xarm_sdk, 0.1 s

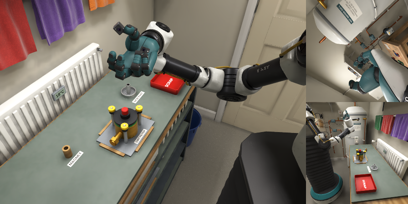R 413 -157 541, 5 65 76, 31 71 -63, 40, tips 15 19 124, 24 74 125, 6 75 125, -10 40 66, -21 39 59. Base. Camera 336 234 756, 3 -74 -67, -100 -6 2
arm.set_servo_cartesian([412.8, -157.0, 541.3, -39.9, -9.6, -16.0])
arm.set_gripper_position(356)
arm.move_thumb(15.0, 19.1, 124.0)
arm.move_index(23.5, 73.9, 125.0)
arm.move_middle(6.0, 74.7, 124.9)
arm.move_ring(-9.7, 40.4, 66.4)
arm.move_little(-20.9, 39.4, 59.2)
base.move(0.0, 0.0, 0.0)

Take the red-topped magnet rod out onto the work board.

arm.set_servo_cartesian([445.7, -210.4, 551.3, -25.2, 16.1, -13.1])
arm.set_gripper_position(359)
arm.move_thumb(15.1, 18.9, 124.0)
arm.move_index(23.6, 74.3, 124.9)
arm.move_middle(6.0, 74.8, 124.9)
arm.move_ring(-9.8, 40.4, 66.6)
arm.move_little(-21.5, 39.6, 59.0)
base.move(0.0, -0.1, 0.0)
